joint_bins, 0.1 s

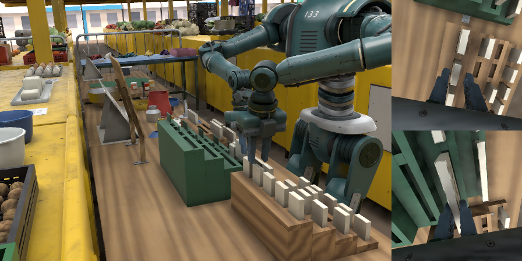R joints 75 2 -98 91 -105 72 1, 363 113 127, 0 18 -98, -100 0 0, 11. L joints 88 68 -102 106 -87 71 -53, 423 306 178, 0 -17 -99, -100 0 0, 25. Torso joints 487. Base. Camera 822 1102 516, -28 -92 -29, -95 30 -5

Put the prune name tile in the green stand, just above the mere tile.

128 127 128 127 128 128 128 0 128 128 128 128 128 128 128 58 128 128 128 128
